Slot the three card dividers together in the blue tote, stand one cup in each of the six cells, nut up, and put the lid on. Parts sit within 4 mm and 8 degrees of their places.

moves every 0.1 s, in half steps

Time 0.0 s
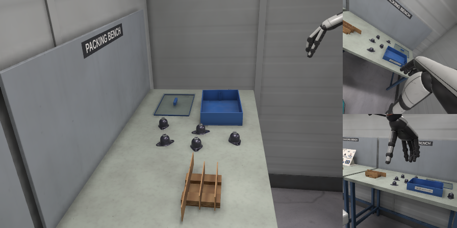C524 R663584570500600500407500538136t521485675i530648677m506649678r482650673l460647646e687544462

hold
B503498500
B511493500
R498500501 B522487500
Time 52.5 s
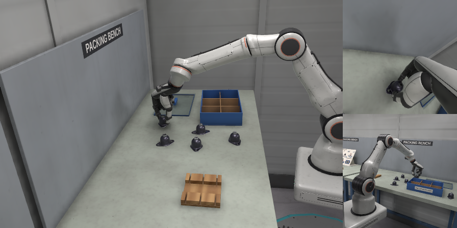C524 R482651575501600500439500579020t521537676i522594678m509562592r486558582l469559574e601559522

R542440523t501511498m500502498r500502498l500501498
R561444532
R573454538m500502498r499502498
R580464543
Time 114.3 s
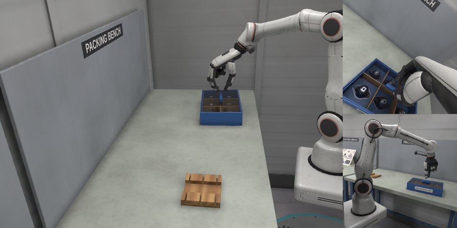C524 R555626605498600500401498511027t521542676i533591677m509591678r486558583l469558575e642545519

R528416497499500496500m500509500r500499504l501497505
R523432498r500500503l501498504
R516452498t500499500
R509476498r500500503
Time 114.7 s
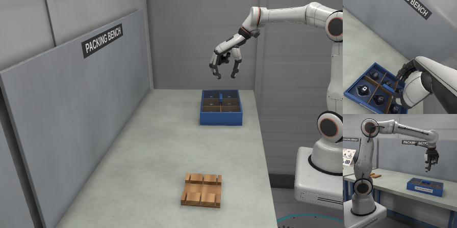C524 R559611605500600500401499511046t521533677i534600678m509599678r486558589l470555582e644545516

R504490499r500500503l501500502
Rr500500503
Rr500500503l500501502
Rr500499502
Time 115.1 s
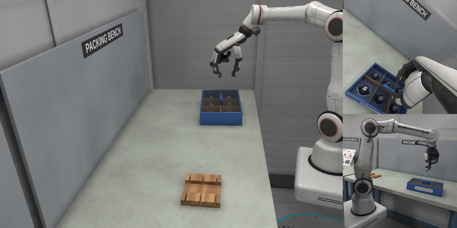C524 R560610605500600500401500511045t521533677i534600678m509600678r486558593l470555584e644545516

hold
hold
hold
hold
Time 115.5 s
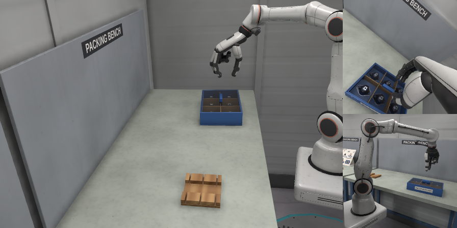C524 R560610605500600500401500511045t521533677i534600678m509600678r486557594l470556585e644545516

hold
hold
hold
hold
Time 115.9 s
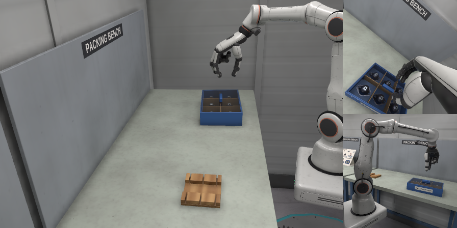C524 R560610605500600500401500511045t521533677i534600678m509600678r486557594l470556585e644545516

done
